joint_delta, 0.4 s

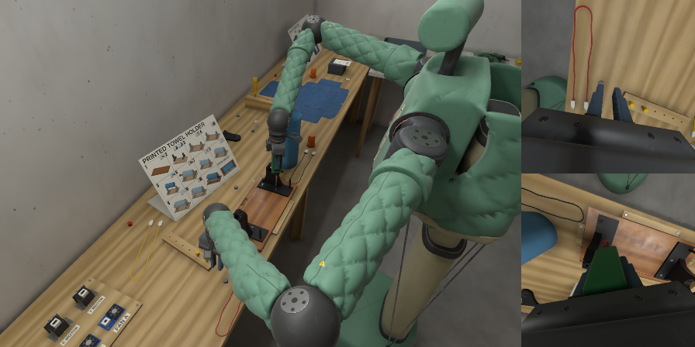R joints 97 24 -114 123 -98 68 68, 556 33 185, 1 0 -100, -50 86 0, 42. L joints 97 82 -123 121 69 -74 -45, 553 532 121, 0 17 -99, 100 0 0, 17. Torso joints 850. Base. Camera 146 1041 1098, 32 -67 -67, -90 -43 -1

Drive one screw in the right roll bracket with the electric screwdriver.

R495502497500491494502490 L501500501500501499500500 B500500500
